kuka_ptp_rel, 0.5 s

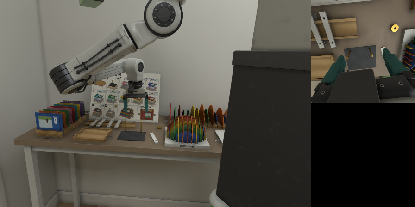R joints -63 59 101 124 -57 -93 -35, 645 -58 89, 6 -8 -100, -45 -89 4, 94. Torso joints 489. Base. Camera -217 330 372, 84 -49 -25, -49 -87 4

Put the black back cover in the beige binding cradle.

PTP_REL {A1 -0.37, A2 0.96, A3 2.75, A4 -1.73, A5 0.15, A6 -0.38, A7 3.47}
